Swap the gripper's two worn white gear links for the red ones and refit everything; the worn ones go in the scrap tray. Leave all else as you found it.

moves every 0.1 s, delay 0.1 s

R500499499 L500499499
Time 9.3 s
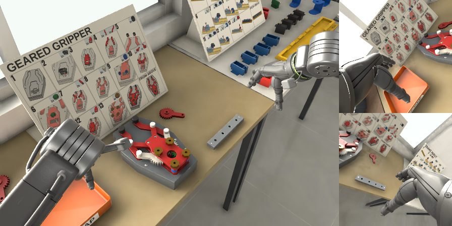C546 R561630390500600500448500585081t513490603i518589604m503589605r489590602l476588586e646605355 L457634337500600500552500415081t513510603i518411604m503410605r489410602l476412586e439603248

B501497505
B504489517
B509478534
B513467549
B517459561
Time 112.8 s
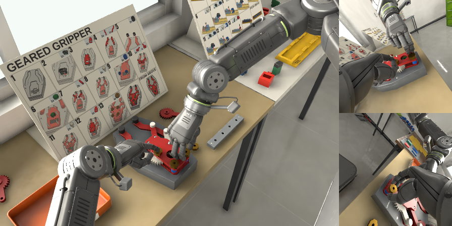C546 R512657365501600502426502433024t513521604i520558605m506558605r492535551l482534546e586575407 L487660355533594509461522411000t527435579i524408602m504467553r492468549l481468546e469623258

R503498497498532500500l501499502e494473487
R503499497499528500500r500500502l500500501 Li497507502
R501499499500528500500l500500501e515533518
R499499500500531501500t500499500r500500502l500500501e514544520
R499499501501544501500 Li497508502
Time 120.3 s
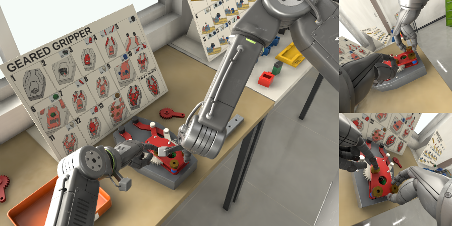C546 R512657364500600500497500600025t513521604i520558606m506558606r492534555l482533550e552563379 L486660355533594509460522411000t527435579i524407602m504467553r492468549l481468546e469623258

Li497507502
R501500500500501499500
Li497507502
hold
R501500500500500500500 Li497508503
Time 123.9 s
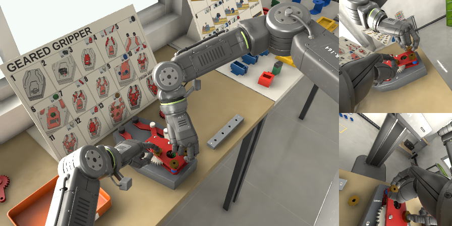C546 R513657365500600500541500409015t514526604i520553605m506555605r492535550l482534545e568593404 L487660355533594509461522411000t527435579i524408602m504467553r492468549l481468546e469623258

R499499498500501500500t499504499i500498499m500497499r500500499 Li498506502
R499499498500503500500t500499500i500501500m499500500r500500501l500500501
R499499498500506500500t500498500i500502500m500501500r500500502l500500501
R499498499500510500500t499498500i500502500m500502500
R500498499500526500500t499498500i500503500m500503500e516494507
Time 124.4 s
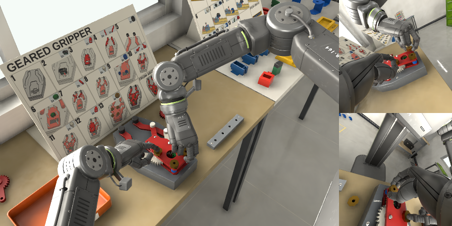C546 R512657365500600500536500407020t515523605i520555605m506556606r492535551l482534546e569593405 L486660355533594509461522411000t527435579i525408602m504467553r492468549l481468546e469623258

R500497500500547500500t499498500m500503500
R501497500500565500500i500502500e545484515
R501498500500574500500r500499501l500500501 Li497507503
R502498500499572501500t499499500r500499502
R501498499498566501500r500499503l500500501
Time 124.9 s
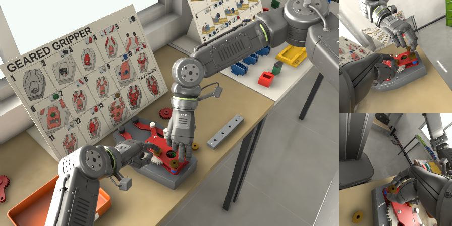C546 R512657365501600503467503406024t514521604i520558605m506559606r492534551l482534546e584586409 L487660355533594509461522411000t527435579i524408602m504467553r492468549l481468546e469623258

R500498498498559502500t499499500r500500502l500500501
R500498498499550502500t499499500r500500502l500500501e492438476
R501498498499540501500i500501500l500500501e487447475
R503498497498533500500l500500501e498482492 Li497506502
R503499497498530500500r500500501l501499502e510517510
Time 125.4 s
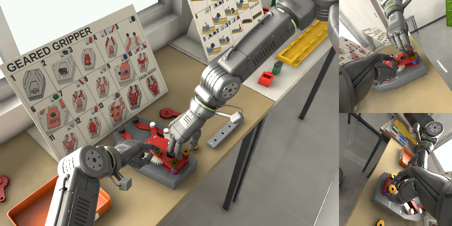C546 R512656365501600501410501456026t513520604i520559605m506559606r492534555l481534548e585568403 L486660355533594509461522411000t527435579i524407602m504467553r492468549l481468546e469623258

R501499499499531501500l501499502e515539519 Li497507501
R499499501501541501500e507547518
R499499502501556501500
R499499501501568501500e469524499 Li498507502
R499499500501575501500e446500483 Li498506502
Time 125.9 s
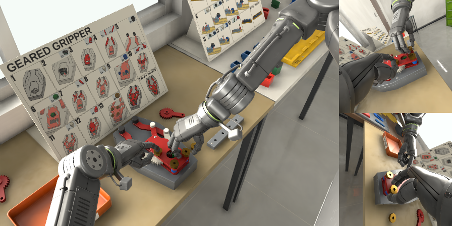C546 R513657365502600500401502517026t513520604i520559605m506559606r492534555l482533550e586582409 L487660355532594509460522411000t527435579i524408601m504467553r492468549l481468546e469623258

R499500499501577501500e428471462
R499500498502578501500e421452443
R500500500503578500500e424443426
R501500501503578499500e435449421 Li497506503
R501499501503562499500e455464436
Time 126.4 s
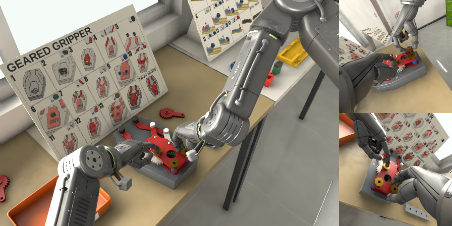C546 R512657364500600498457502590026t513520604i520559605m506559606r492534556l482533550e558567389 L486660355533594509460522411000t527435579i524407601m504467553r492468549l481468546e469623258

R501498500502539500500 Li497508503
hold
hold
hold
hold
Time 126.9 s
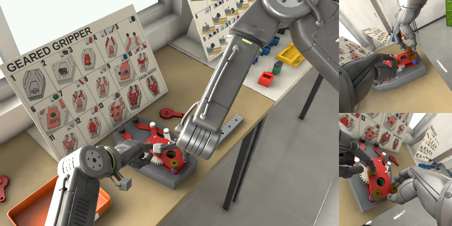C546 R512657364500600500500500600026t513520604i520559605m506559606r492534556l482533550e552562379 L487660355533594509460522411000t527435579i524408602m504467553r492468549l481468546e469623258

Rt500504500i500496500m500495500
Rt500505500i500495500m500494500
Ri500495500
Rt500503499i499499499m499498498
Rt500507498i499498499m499496498r500500498l500500498
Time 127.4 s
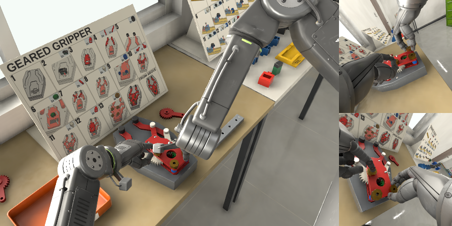C546 R512657364500600500500500600018t513524604i520555605m505555605r492534554l482533549e552562379 L486660355533594509460522411000t527435579i524407602m504467553r492468549l481468546e469623258

hold
Rt500507498i500497499r500500497l501500498
R501500500500498500500m500495498l501501498
R500500500500496500500t501507498r500500498
R501500501500492500500r500500498l500500498
R500499500500483500500i499497500r500500498l500500498 Li497508502
R500499501500464500500t501508498r500500498
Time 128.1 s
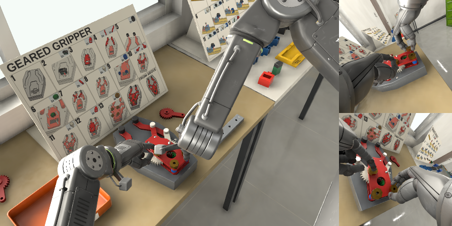C546 R512657364500600500492500600017t513525604i520554605m505554605r492533551l482533545e553562379 L487660355533594509461522411000t527435579i524407602m504467553r492468549l481468546e469623258

R500499501500444500500t500508498r500500498l500500498e530498528
R501500500500430500500t500509498i500496499r500501498l500501498e546513550
R502500499499424500500t499511497e563535568 Li497509503
R502500499499423500500m500495499r500501499e576554573
R502499500499423501500t500511497i499497499l500501500e581563564
